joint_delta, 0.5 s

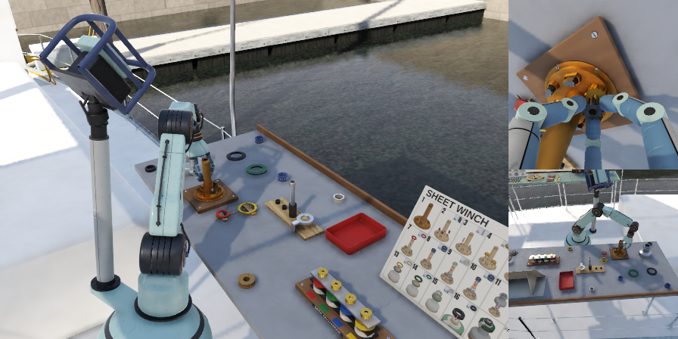R joints -39 27 76 -14 81 35, 415 288 75, -9 -23 -97, 98 12 -12, 19, tips 0 -18 146, 15 8 146, -16 9 146. Torso joints 140. Base. Camera -633 -838 941, 67 56 -49, 61 -79 -5

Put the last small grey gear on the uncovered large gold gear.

R504502510499488499485t500510496i489493493m512493494 B500500500
